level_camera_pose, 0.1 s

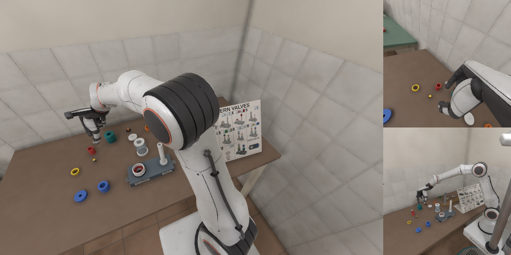R -460 548 478, -18 96 -21, -75 0 66, 26, tips 21 33 176, 21 100 178, 9 61 105, -14 57 93, -30 55 84. Base. Camera 737, 0 71 70, 100 0 0
R385637369482596479425500566026t500500500i500500500m500500500r500500500l500500500 B500500500

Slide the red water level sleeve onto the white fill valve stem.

R376642373483595472415500552026m500501500l500500501
